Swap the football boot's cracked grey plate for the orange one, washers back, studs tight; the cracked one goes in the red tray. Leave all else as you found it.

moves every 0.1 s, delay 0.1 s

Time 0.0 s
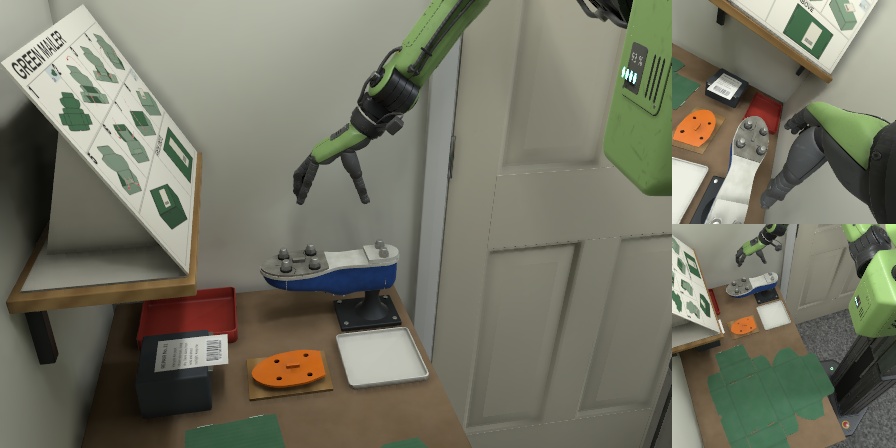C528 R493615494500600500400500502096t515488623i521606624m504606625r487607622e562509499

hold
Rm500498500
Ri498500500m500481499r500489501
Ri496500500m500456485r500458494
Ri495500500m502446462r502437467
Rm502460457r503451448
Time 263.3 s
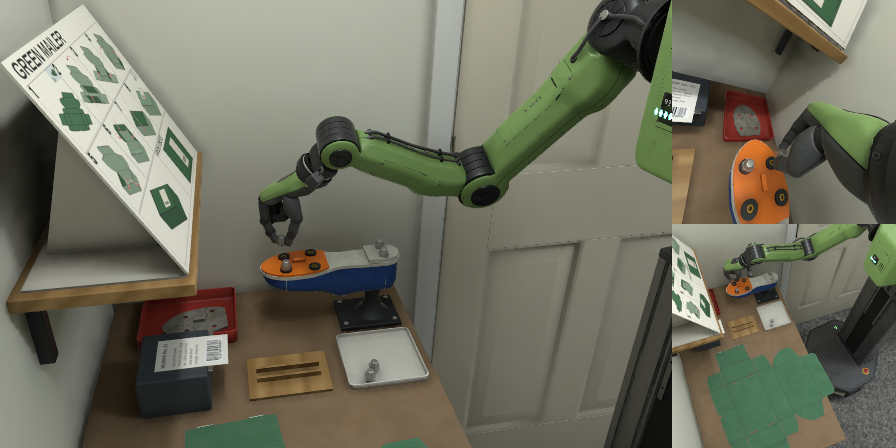C528 R470632486498600501408498540005t517533624i516560625m506545562r490543556e561607499

R501508500
R499507499
R499506499
R500504499500499500500
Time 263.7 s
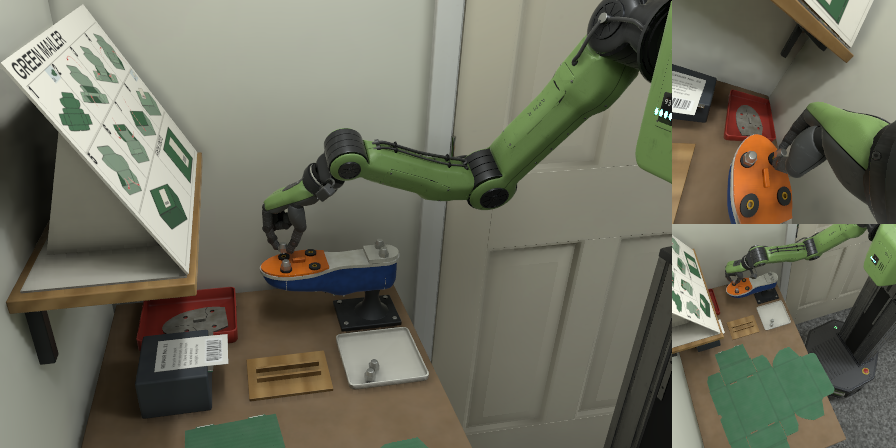C528 R470636487494600502407494535005t517533624i516560625m506545562r490543556e564609500

R501503500
R501502500
R500502500
hold
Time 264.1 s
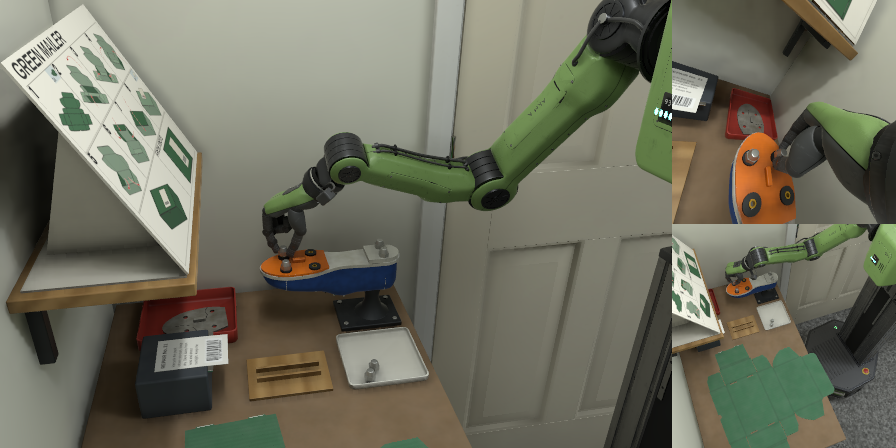C528 R470637487494600502406494534005t517533624i516560625m506545562r490543556e565609500

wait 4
Rt500505499i500495499
Rt500499500i500499500
Rt500499500i500501500
Rt500498500i500503500
Rt501497500i500503500
Ri500503500
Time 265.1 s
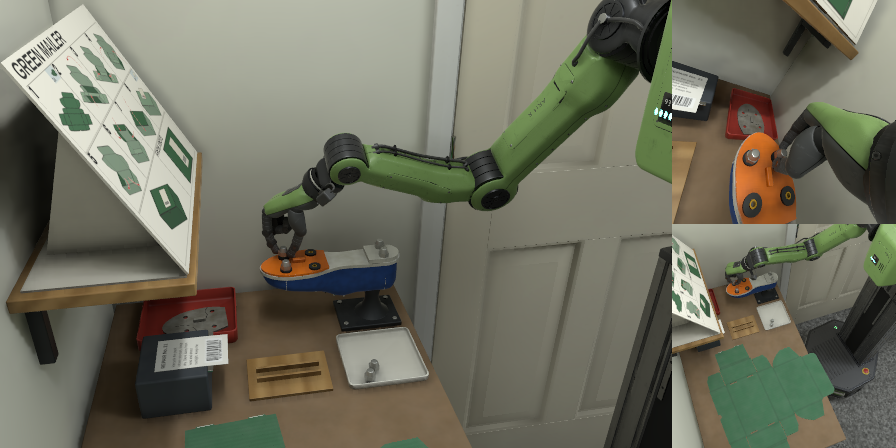C528 R470638487494600502406494534008t516531624i516562626m506545562r490543556e565609500

Rt500498500m500500502r500499502
Rr500499503
R498499496499501499500
R494497489496504496500m500500502
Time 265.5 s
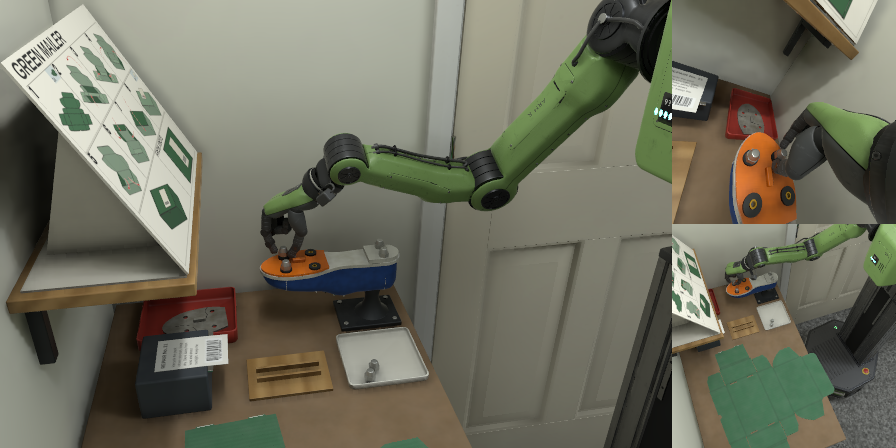C528 R470638487495600502406494534011t516529624i516565626m506545564r490542558e565609500

R498496485495504496500
R510497485497502498500m500499501
R516498500500501499500t500499500i499500500m500500502r500499503
R514499521504503498500m500497505r500499505
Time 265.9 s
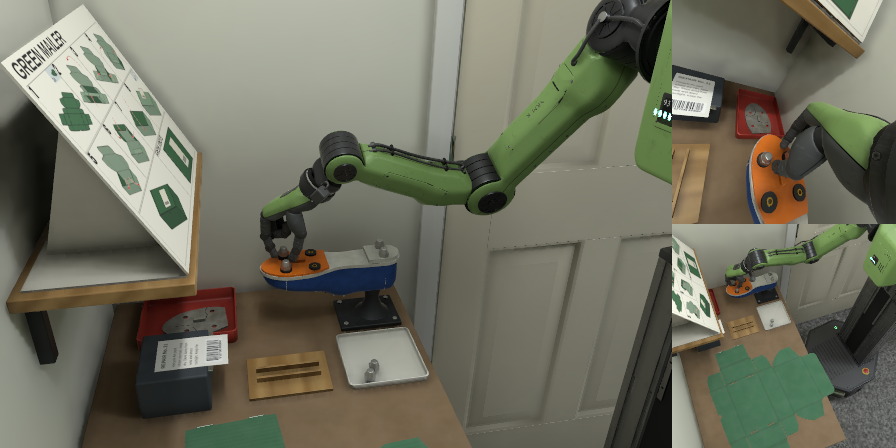C528 R472637481499600497408500538011t516528624i516565626m506544566r490542559e562609496

R500500529505504498500m500498505r500499505
R484504528504504497500m500500505r500499503
R476501509500501500500m500500502
R481499483497497501500m500500502r500500501
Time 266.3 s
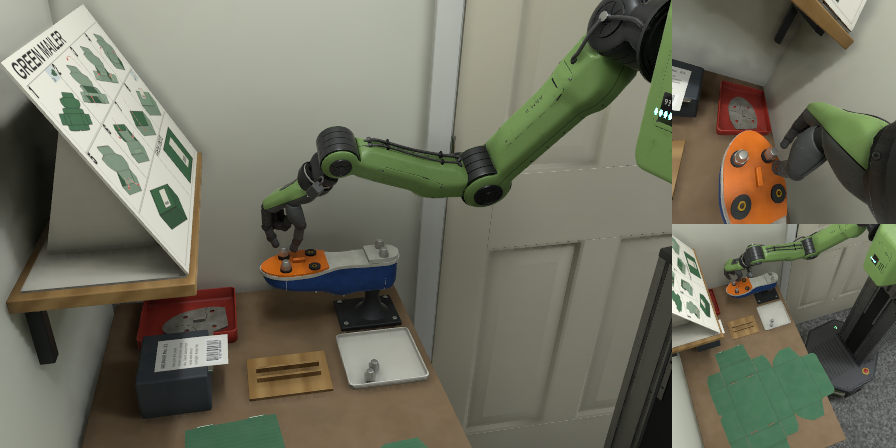C528 R469637491501600502409500542012t515528624i515566626m506543572r490541565e561607500

R498499470496496502500m500501502r500500501
R517500473496497502500t510504501
R524502493499500501500t507505500
R518500518503503499500t501502500
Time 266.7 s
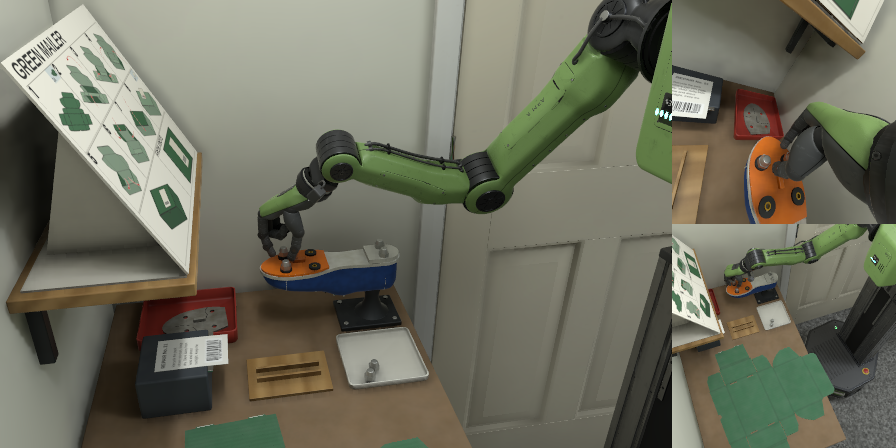C528 R471637481499600498408500538012t515527625i515566626m507544574r490540566e561608496

R502500529505504498500
R485502528504504497500t499500500
R476501508500501499500i499497499
R481499483497497501500i500499499
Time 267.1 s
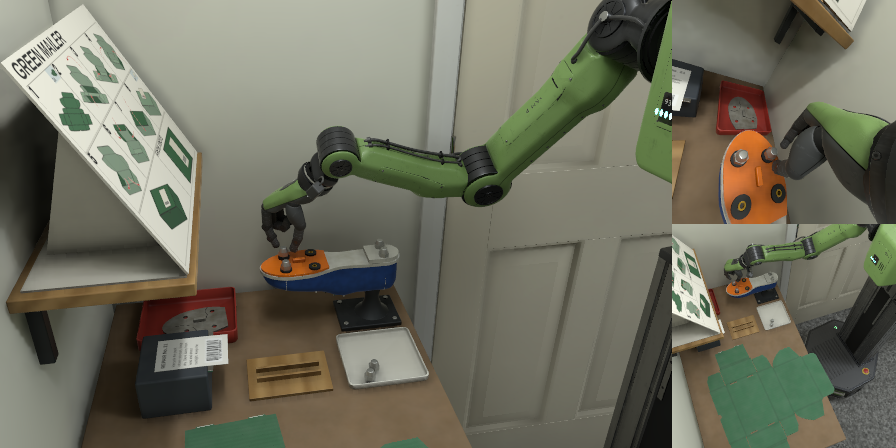C528 R469637491501600502409500542011t515528624i515566626m507544574r490540566e561607500

R499500470496496502500
R518500473496497503500t511503500i500501500
R524501492499500501500t511505500
R518500518503503498500t502501500
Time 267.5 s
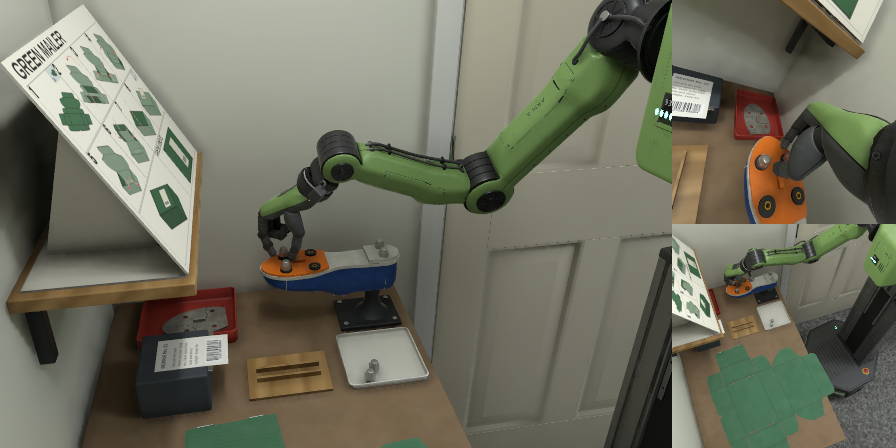C528 R471637482499600498408500538012t515528624i515565625m507544574r490540566e561608496

R501500529505504498500
R484502528504503497500
R477501509500501499500t499500500i499496500
R482499484497498501500
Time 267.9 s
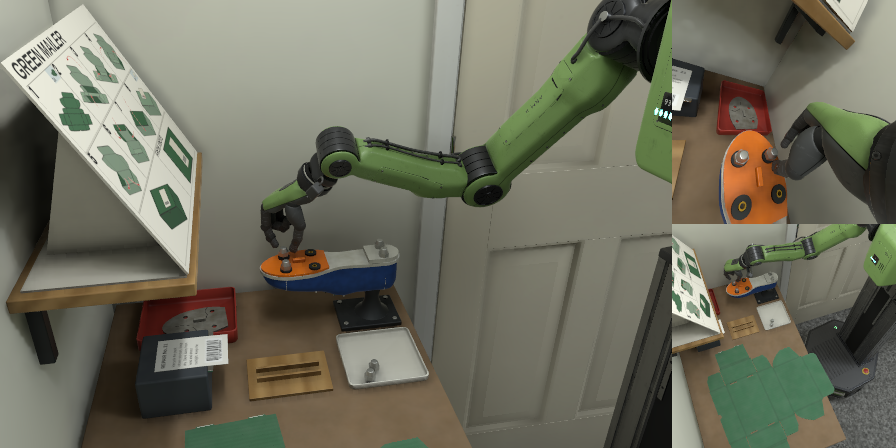C528 R469637491501600502409500542012t515528624i515567625m507544574r490540566e561607500

R498500470496496503500i500499500
R517500473496497503500t510504500
R524501493499500500500t509505500
R518500518503503498500t502501500
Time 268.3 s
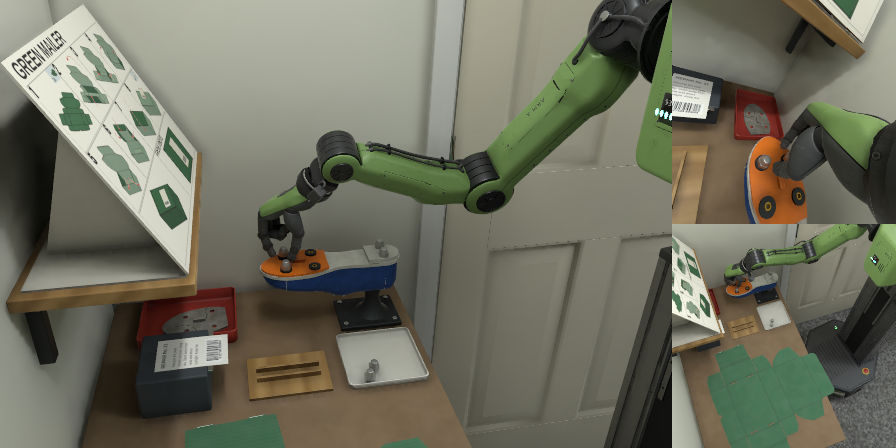C528 R471637482499600498408500538012t515528624i515565626m507544574r490540566e561608496

R501500529505504498500
R485503528504503497500t499500500
R477502508501499499500
R482499483498496501500
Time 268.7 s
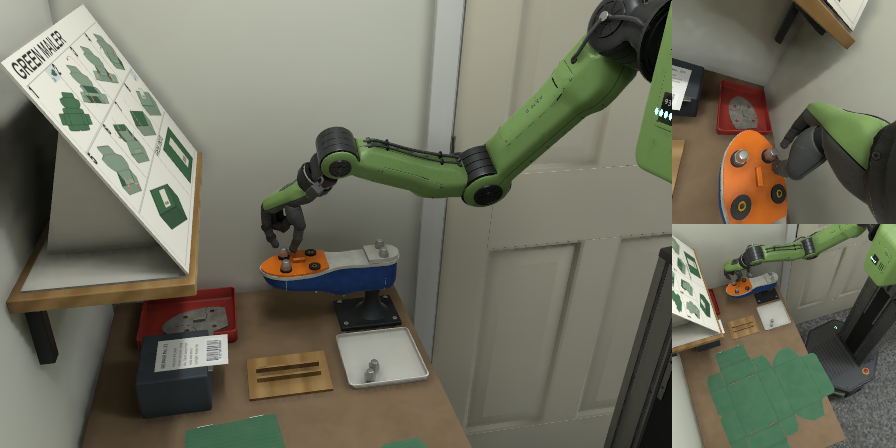C528 R469637491502600503409500542012t516528624i515566626m507544574r490540566e561607500

R498499470497495502500
R517499473497495502500t510504500
R524501492501498500500t509506500
R518500517504501498500t502501500
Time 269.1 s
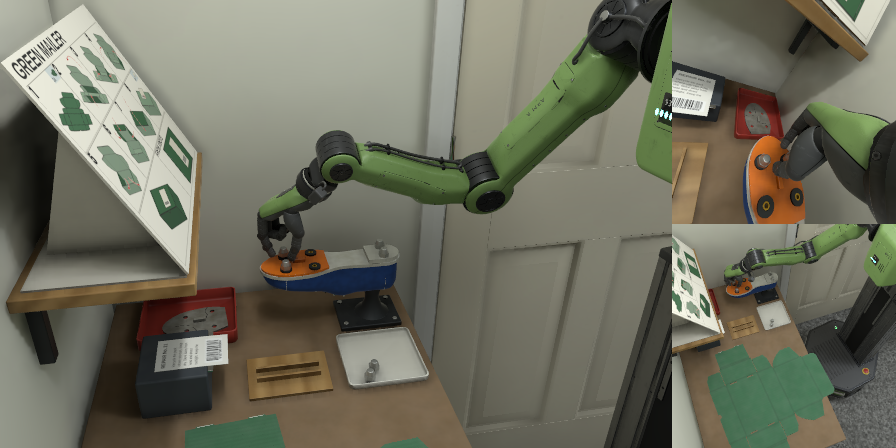C528 R471637482500600500406500535012t515528624i515566626m507544574r490540566e561608496

R501500528506502498500t499500500
R484503528505501497500
R477502509501499499500i499496499
R482499483498496501500i500499500
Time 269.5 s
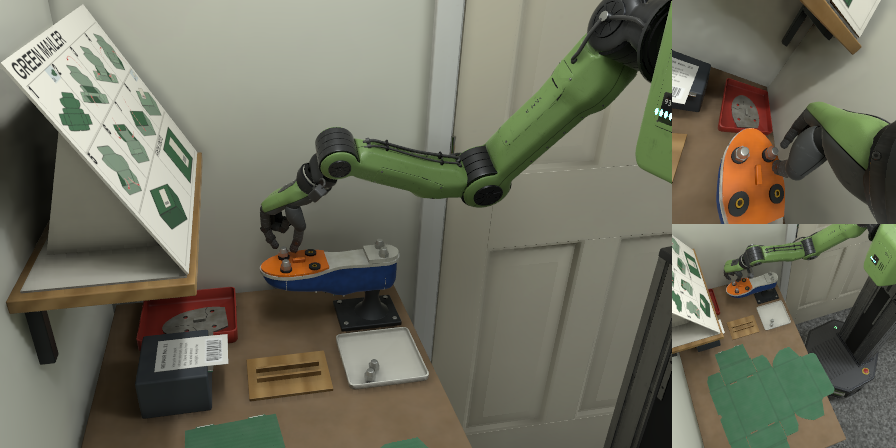C528 R469637491502600506407500536012t515528624i515566626m507544574r490540566e561607500

R499499470497494501500
R517499473497495502500t510503500
R524501492500498500500t511506500
R518501517504501498500t503502500
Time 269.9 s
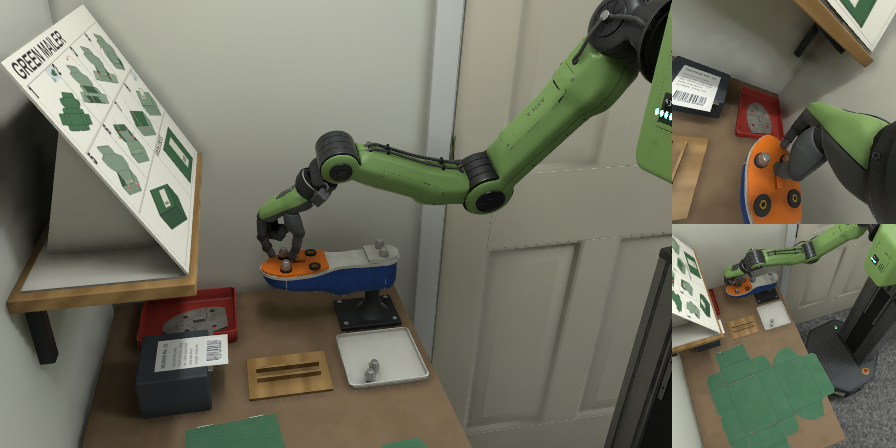C528 R471637482501600503405500530012t515527624i515566626m507544574r490540566e561608495

R501500528506502498500t499500500
R484502528505501497500
R477502510501499499500i499495499
R481499484498496501500i500499499
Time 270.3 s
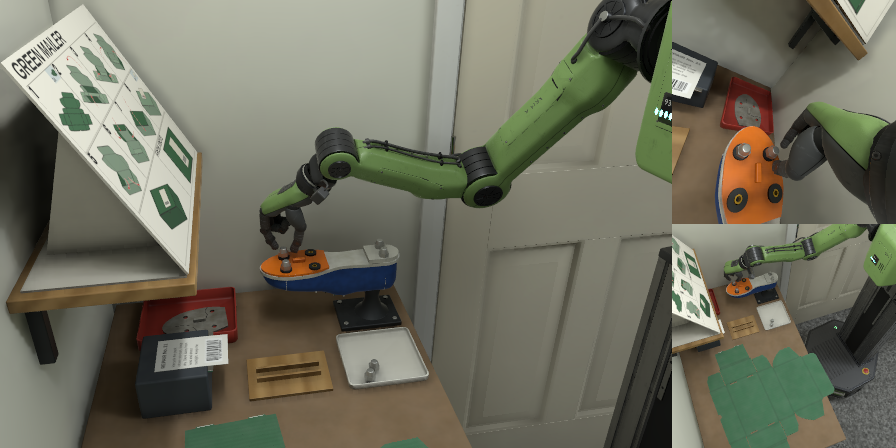C528 R469637491503599509405500531012t515528624i515566626m507544574r490540566e561607499

R499499470497495501500
R518499473498495501500t509504500
R524500491501498500500t512506500
R518501517504501499500
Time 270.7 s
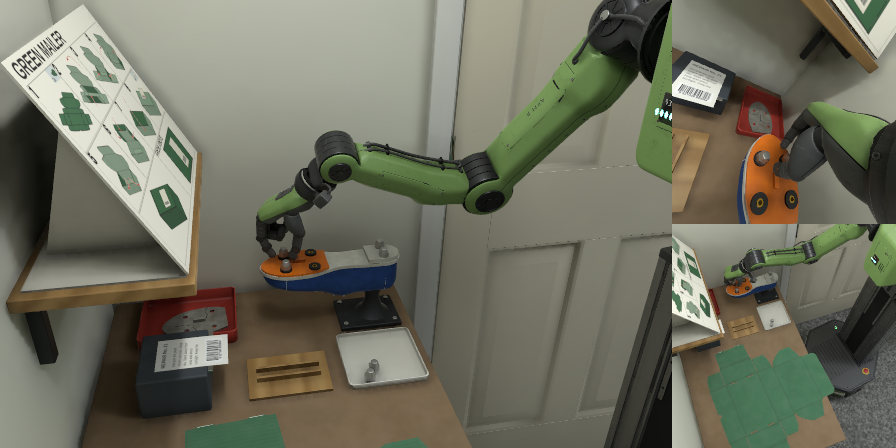C528 R471637482502600507403500524012t514527624i515565625m507544574r490540566e561608495

R501501528506502499500t501500500
R483502527505501498500t498500500
R477502509501499499500i499495500
R482499484498496500500i500499500
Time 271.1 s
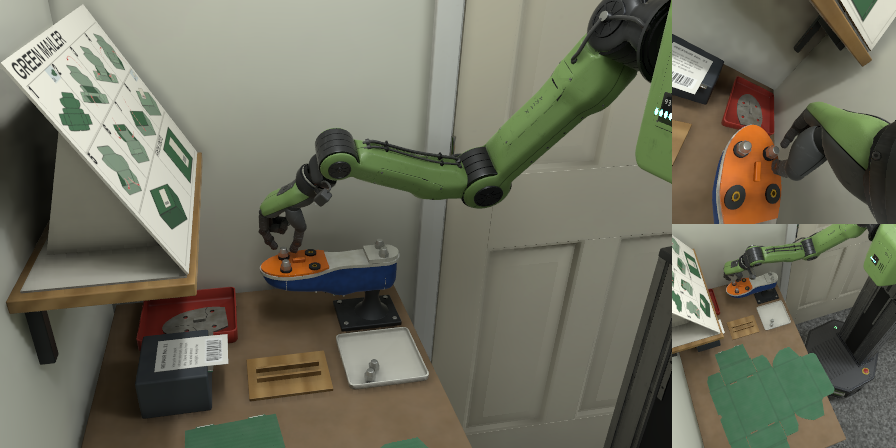C528 R469637491503599513403500525012t516528624i515566625m507544574r490540566e561607499

R499499470497494501500
R518499473497495501500
R524500492501498500500t512506500
R518501516504500499500
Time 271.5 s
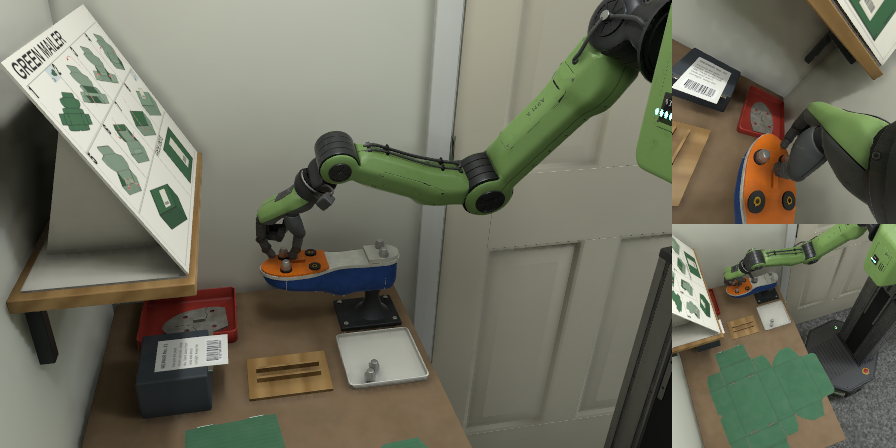C528 R471637482502599510402500519012t514527624i515565625m507544574r490540566e561608495

R501501528506501499500t501500500
R483503527505501498500
R477503508501499499500t498499500i499495499
R482499483498496501500i499499500
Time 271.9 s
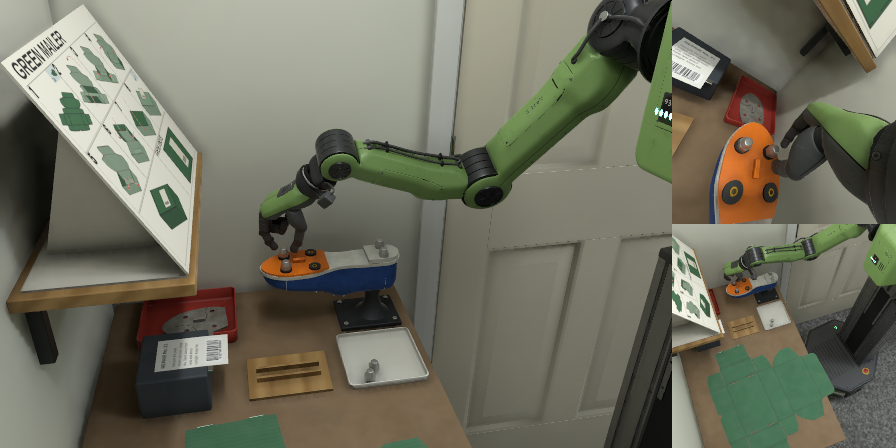C528 R469638491504599517402500519012t517528624i515566625m507544574r490540566e561607499

R499498471497495501500
R518498473497496501500t507504500
R523500491500498500500t509508500
R514501514504500499500t506503500
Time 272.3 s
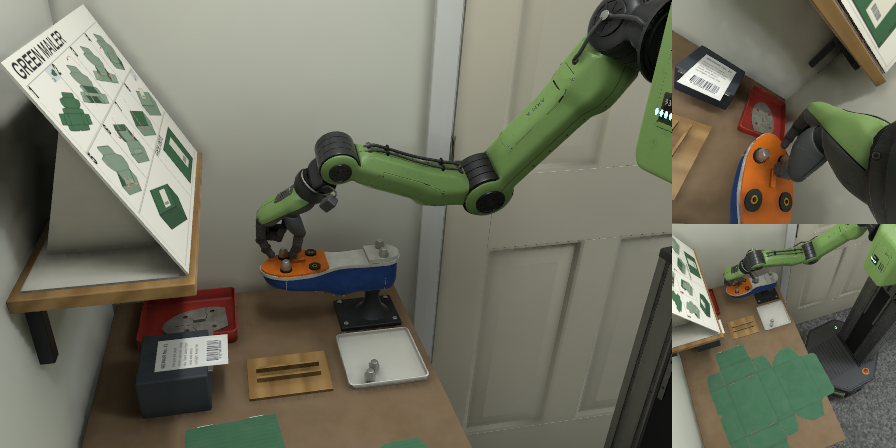C528 R471637482502599514401500513012t513528624i515566625m507544574r490540566e561608495

R505501523505501499500
R502503515t500499500i500499500
R502504506t498499500
Ri501496499
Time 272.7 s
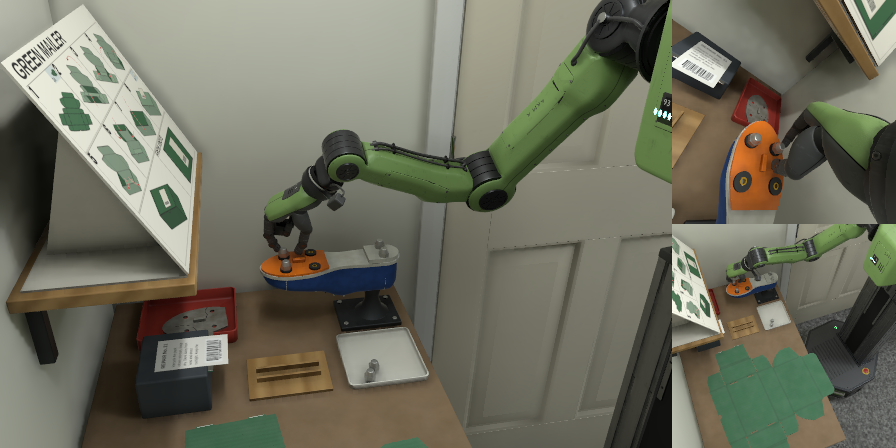C528 R473637488503598518401500513012t517529624i515569626m507544574r490540566e563609499

Rt498499500i501495499
R494500503
R483500511501501500500i500494499
R479499504500500500500i500496500
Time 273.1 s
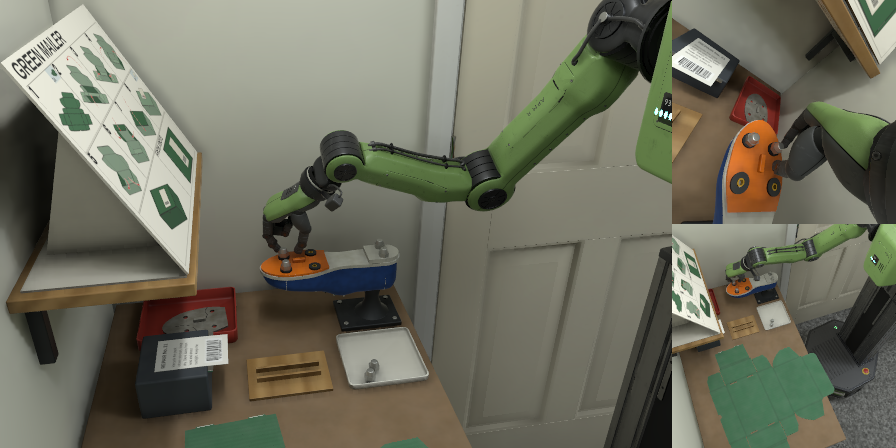C528 R471638489503598519401500514011t515528624i515565625m507544574r490540566e563609499

R484499484497498501500i500501500
R499499472495497501500
R518499474496498501500t507505500
R524500492499500501500t509508500
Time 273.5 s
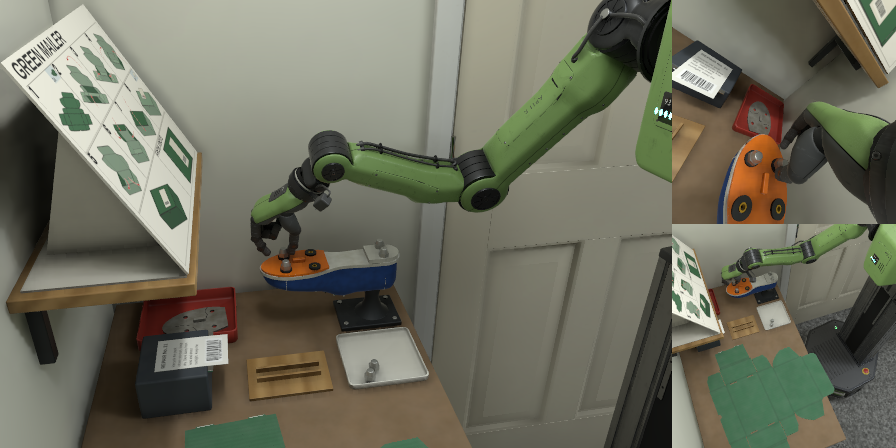C528 R468637483502599515401501512015t511524624i515565625m507544574r490540566e559607494

R519502516503502500500
R502502528505503499500t504500500
R483504527504503498500t500499501i499498500
R476503509500501499500t499499501i499495500
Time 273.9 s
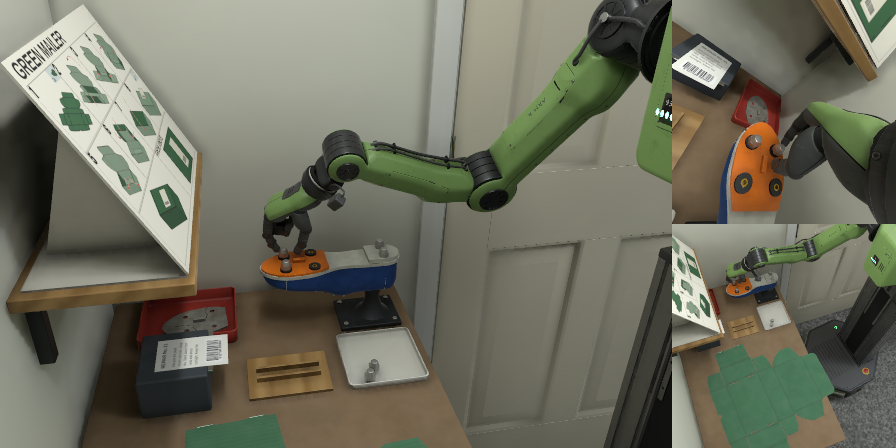C528 R472637489503598519401500514011t518530624i515568625m507544574r490540566e563609499

R482499484497498501500t498499500i500499500
R500498471496497501500t499500500
R519498473496498501500t507504499
R524498492499500501500t509508499
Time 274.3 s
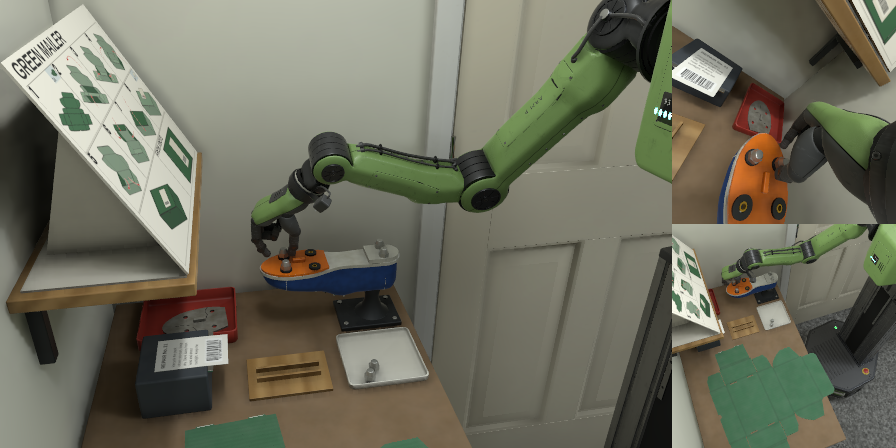C528 R468638483502599515401501512015t510524625i515566625m507544574r490540566e559607495

R519501515503502500500t509501500
R503502525505503499500t509497501
R484504526504503498500t503497501i499498500
R477504509500501499500t499498500i499495499
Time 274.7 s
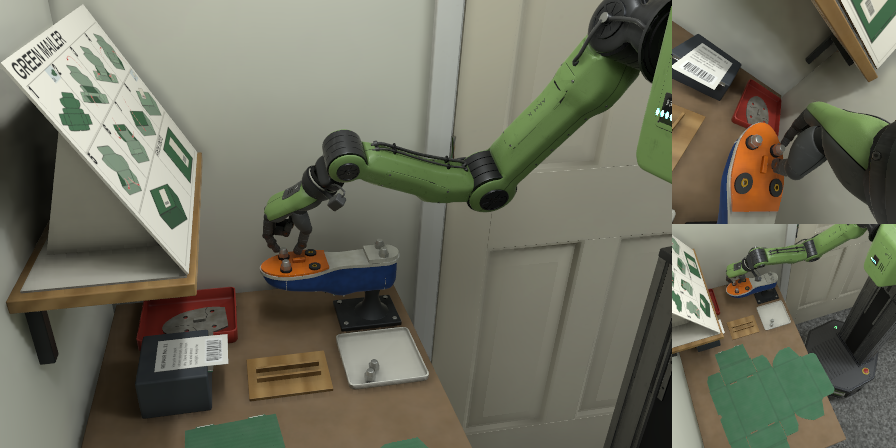C528 R472637488503598519401500513011t518530624i515568626m507544574r490540566e563609499

R482499485497498501500t497499501i500498500
R499498471495497501500
R518497473496498501500t505506500
R524498492500500501500t507509499
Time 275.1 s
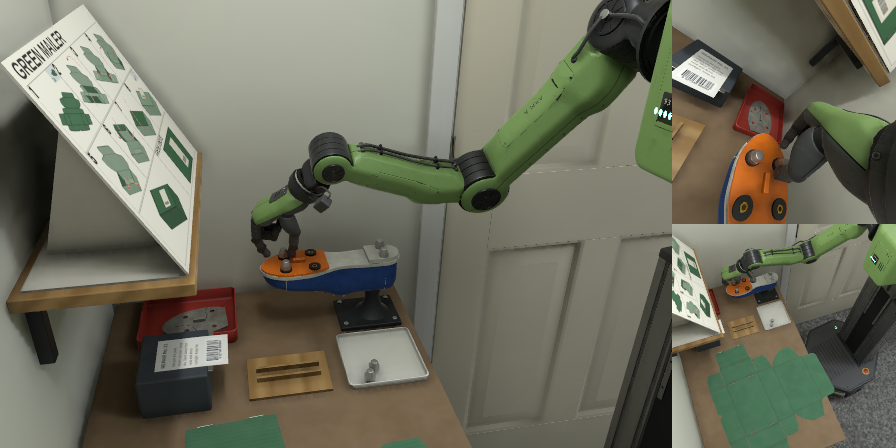C528 R468638483502599515401500511015t510525625i515565626m507544574r490540566e559607495

R519501516503502500500t509501500
R503502526504503499500t511497501
R485503525504503498500t505497500
R477502507500501499500t499498500i499495499
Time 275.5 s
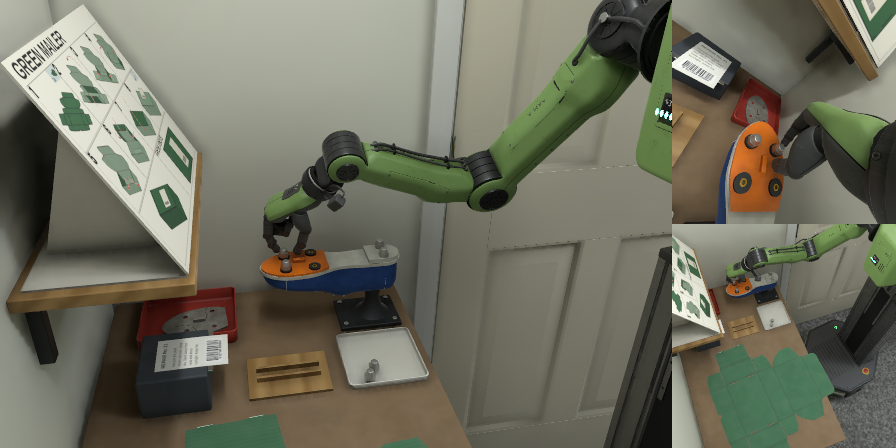C528 R472638489503598519401500513010t518530624i515567626m507544574r490540566e563609499

R482499484496498500500t497498500i500499499
R499498471495497501500t498500500
R518498473496498502500t506506500i500501500
R525499492499500501500t509509500
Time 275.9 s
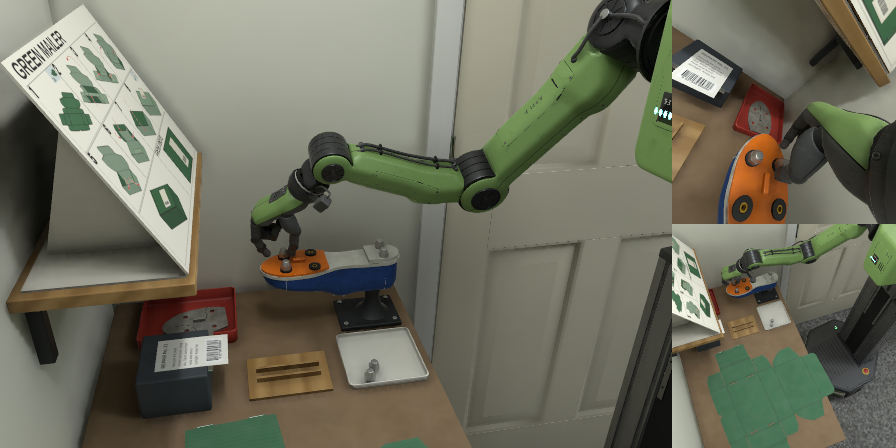C528 R468638483502599515401500511015t510524624i516565625m507544574r490540566e559607494

R520501516503502499500
R503501526505503499500t511496502
R484503525504503498500t505497501
R477503507500501499500t499498500i500495499
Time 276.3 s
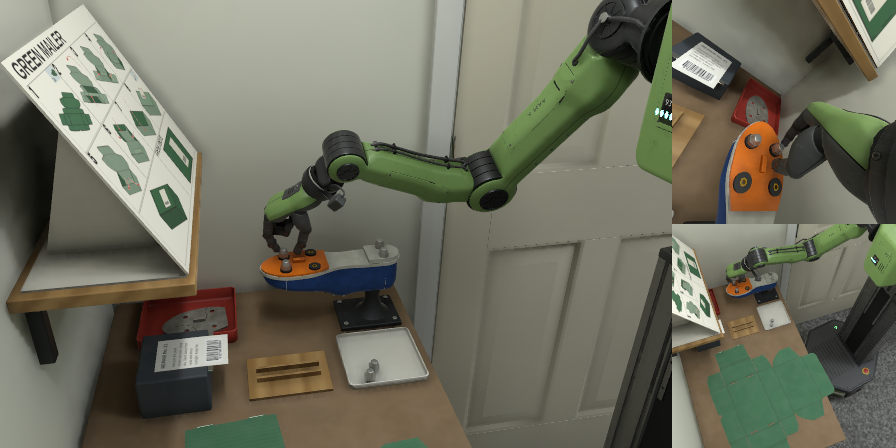C528 R472638489503598520401500513011t518530625i515568626m507544574r490540566e563609499

R482499484496498500500t497498500i500498500
R499498472495497501500
R518498473496498502500t506506499
R525498492499500501500t509510499
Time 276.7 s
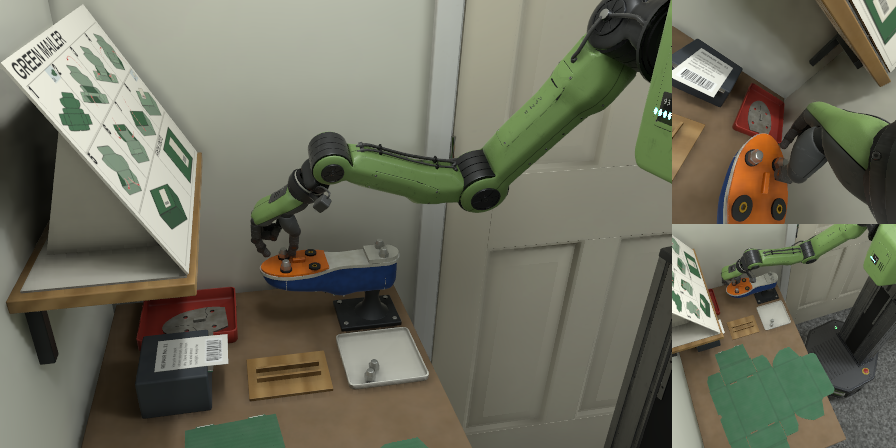C528 R468638483502599515401500511016t510524625i515565625m507544574r490540566e559607495

R520501515503502500500t509502500
R503501526504503499500t511497502
R484504527504503498500t504497501i498500500
R476504509500501499500t499497500
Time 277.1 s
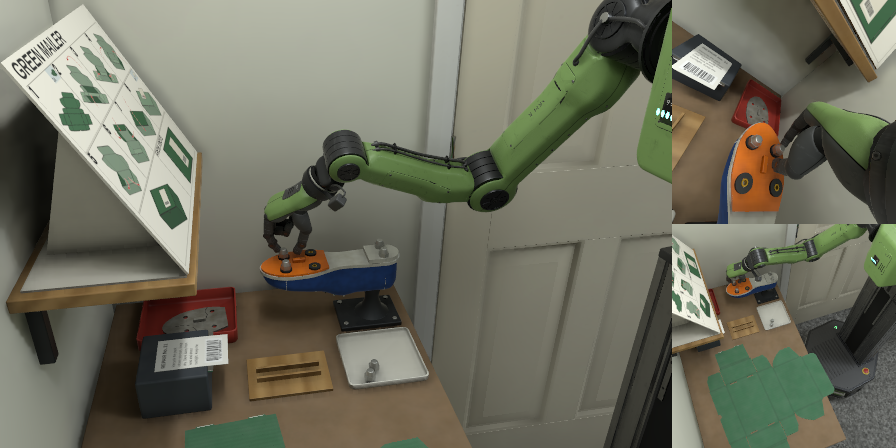C528 R472637488502598519401499513010t518530624i515567626m507544574r490540566e563609499

R482500485497499500500t497498500
R500498472496497501500
R519497472496498501500
R525498489499500501500t514506501
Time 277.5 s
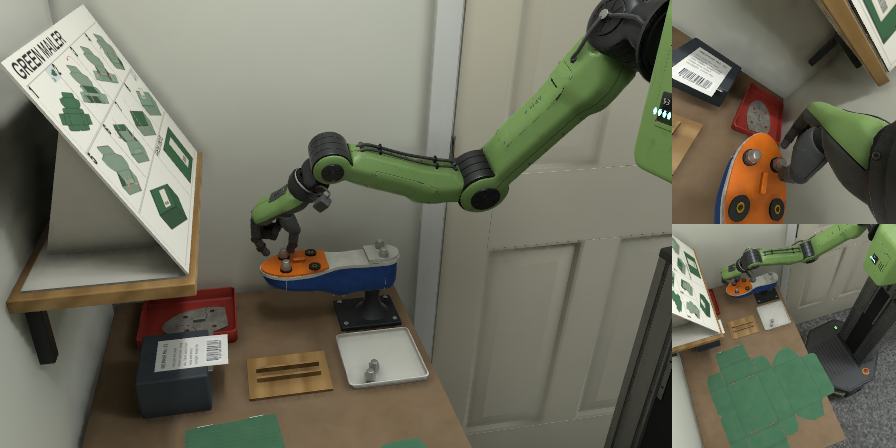C528 R468638484502599516401500511016t508524624i515566626m507544574r490540566e559607495

R518501515503502500500
R502503527505503499500t507498501
R484504527504503498500
R477503510500501499500t500498500i500496499
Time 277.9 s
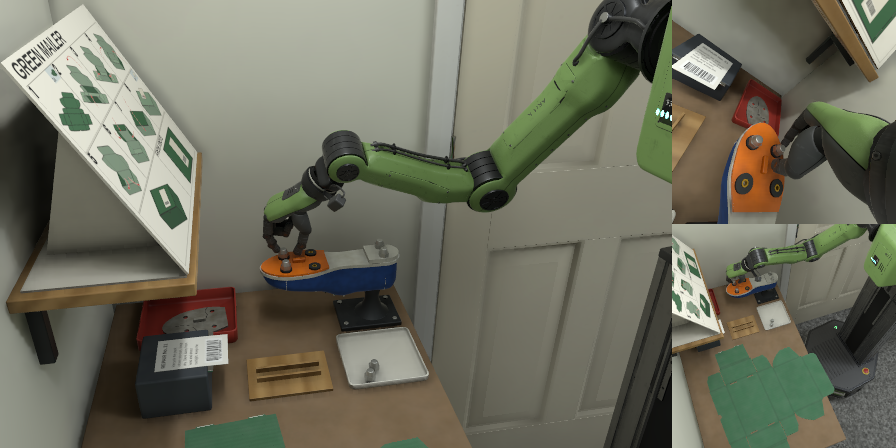C528 R472638488503598519401500513011t518529624i515568626m507544574r490540566e563609499

R483499485497499500500t497499500
R499498471495497501500i500499500
R518498473t505506499
R525499491499500501500t512509500
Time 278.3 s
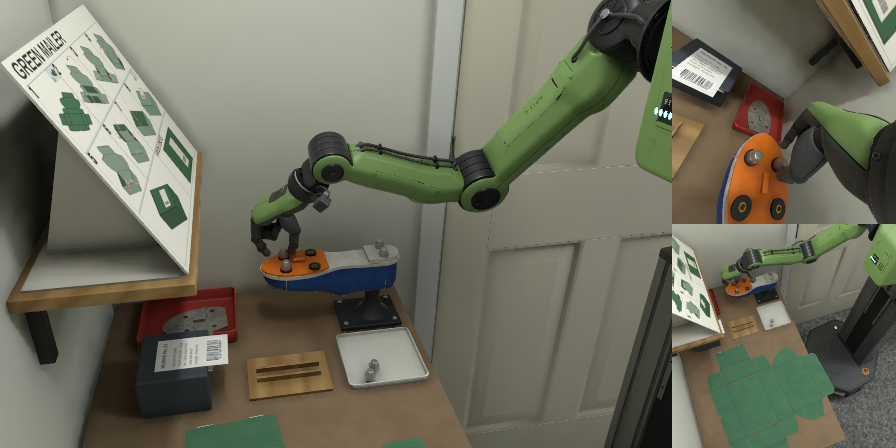C528 R468638483502599515401500511015t510524625i515566625m507544574r490540566e559607495

R519501515503502500500
R503501525504503499500t510496502
R484502526504503498500t506496501
R477503509500501499500t500497500
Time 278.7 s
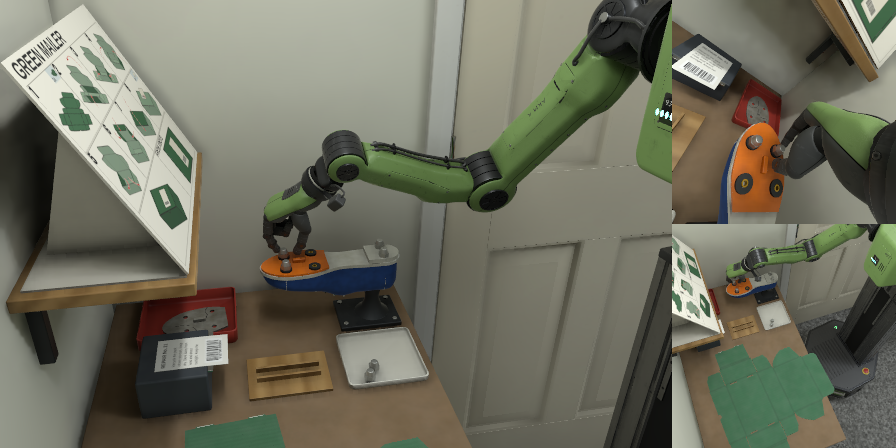C528 R472638488503598519401500513011t517530624i515567626m507544574r490540566e563609499

R482500486497498501500t497498500
R499499472495497501500
R518498473496498501500t505507500
R525499491499500501500t512509500
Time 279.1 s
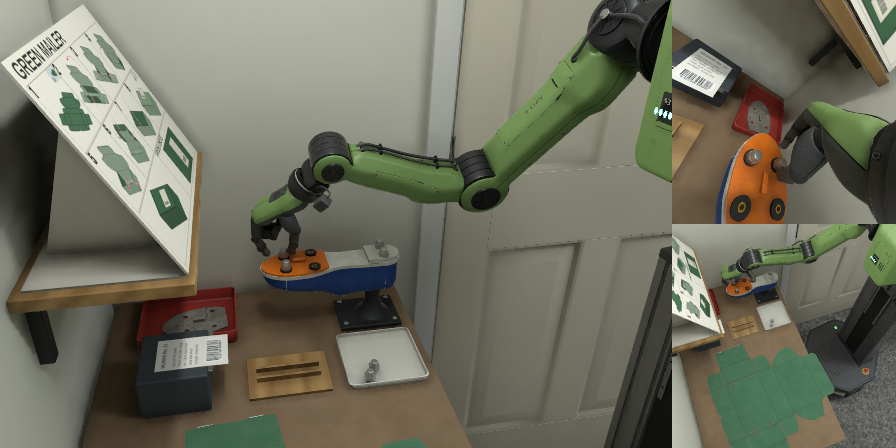C528 R468638483502599515401500511016t510524625i515566626m507544574r490540566e559607495

R519501515503502500500
R503501525504503499500t510496501
R485503525504503498500t506496501
R477503509500501499500t500498500
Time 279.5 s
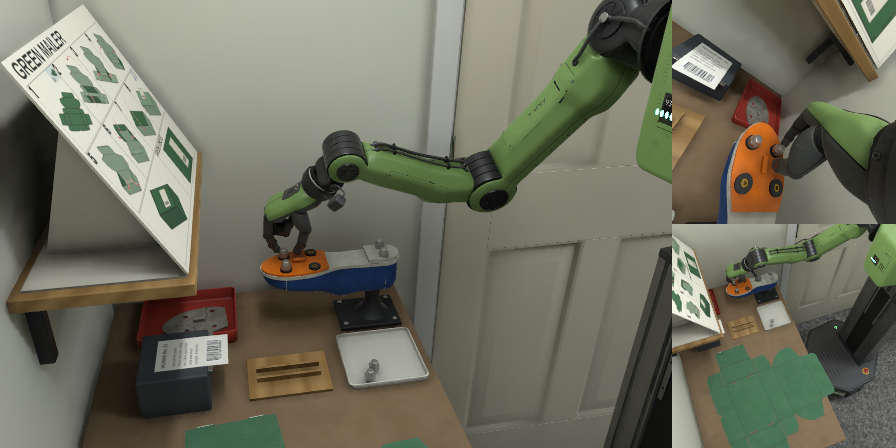C528 R472638488502598519401500513011t517530624i515567626m507544574r490540566e563609499

R482499486497499500500t497499500
R494498474496498501500t498501500
R504498479497498502500t505506500
R509498492499500501500t513509500
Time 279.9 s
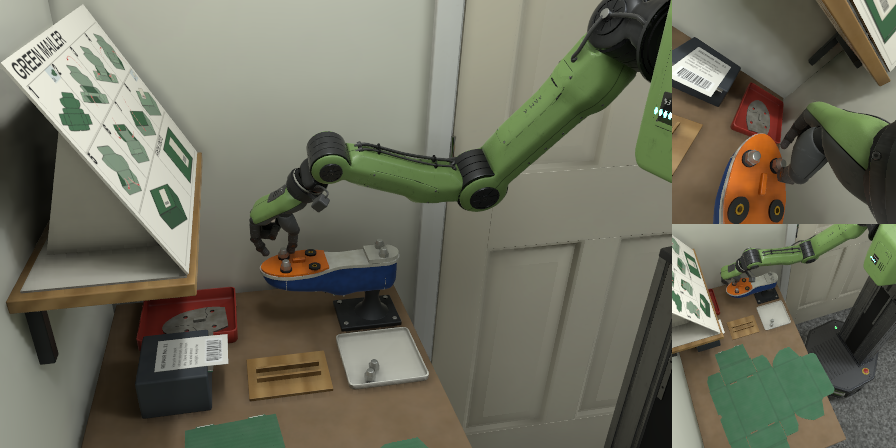C528 R467638485502599516401501512019t506521625i515566626m507544574r490540566e558607495

R509501506501501500500t507508499
R507501510502501500500t508504499
R504500507501501500500
hold
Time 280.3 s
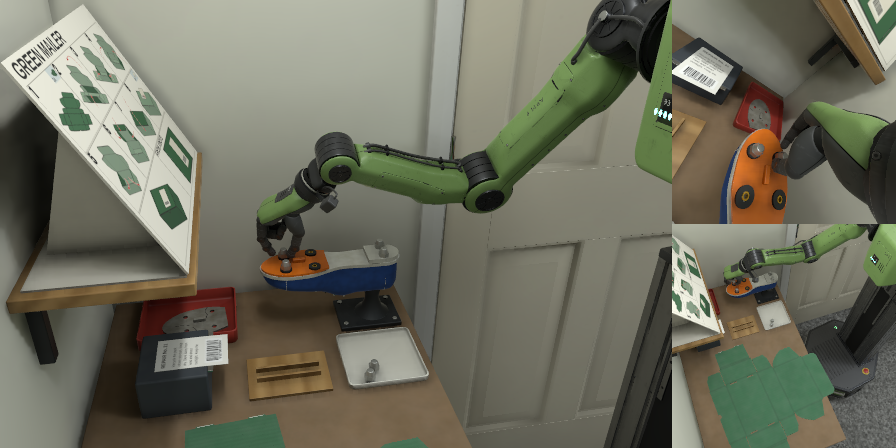C528 R470638486502598517401500512009t518531624i515566626m507544574r490540566e561608496

Rt497498501
R500500500t496497501
hold
hold
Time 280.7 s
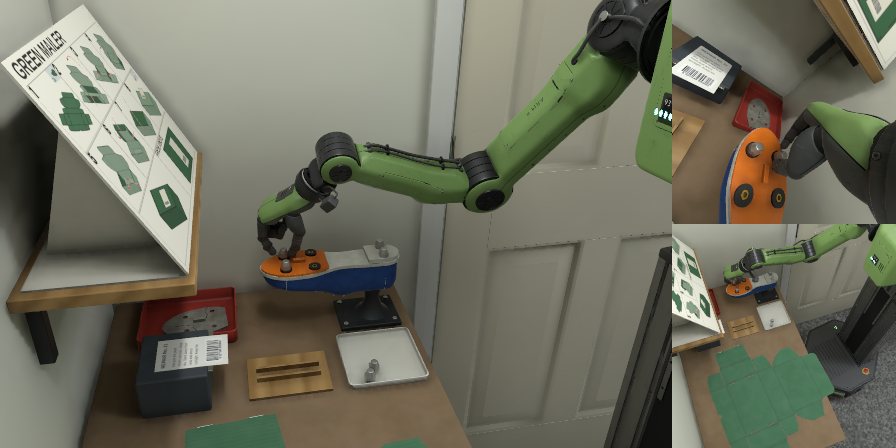C528 R470638486502599517401500513011t516529624i515566626m507544574r490540566e561608497

hold
hold
R497500493499499500500
R496500487498498500500
R504500486498499500500
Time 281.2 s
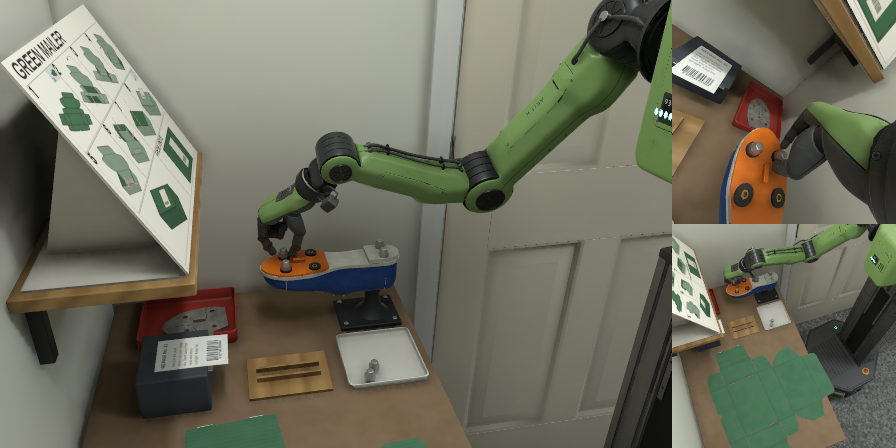C528 R470638485502599517401500512011t515529624i515566626m507544574r490540566e561608496

R514501491t503499500
R517500507502501500500t507496501
R511501523505503499500t509492502
R492502526504503499500t508493502
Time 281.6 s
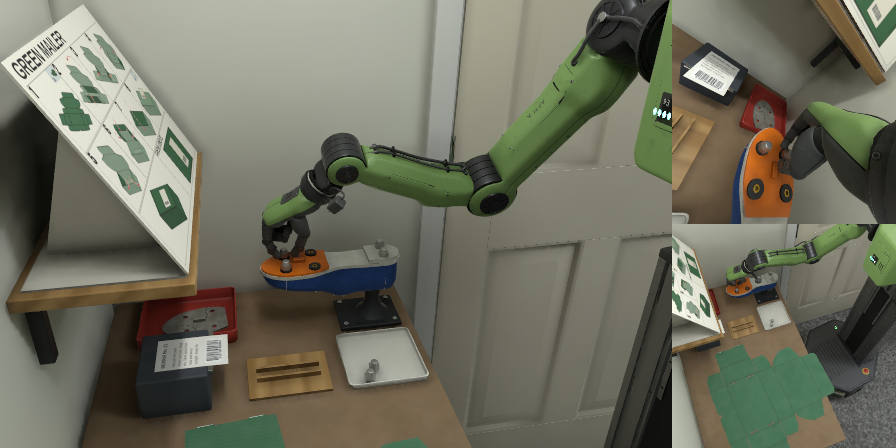C528 R473638484501599516401500511008t511532623i515567626m507544574r490540566e564610497

R478505521502503498500t502497501
R477501497498500500500t499501500
R488499476496497501500t497502500
R501498475497497501500t501505499
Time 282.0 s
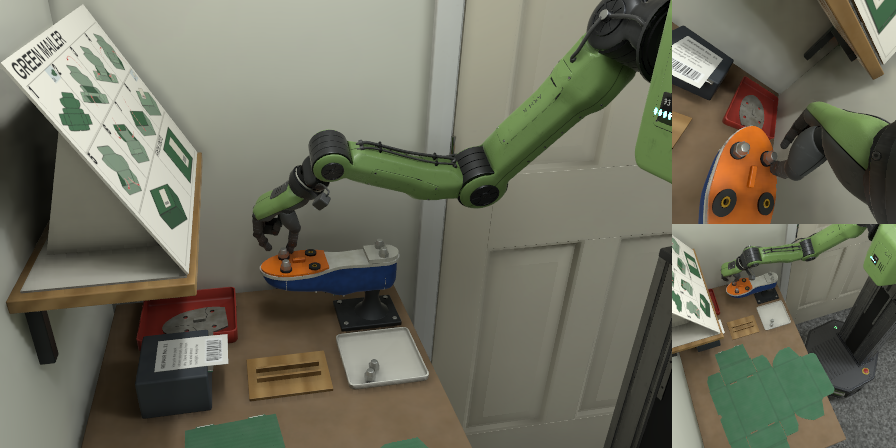C528 R467639490503598518401501514016t514523625i515566626m507544574r490540566e559606497

R508497485498499501500t510508500
R509498500500501500500t510511499
R508501510501502500500t508506499
R505501510501501500500t507503499
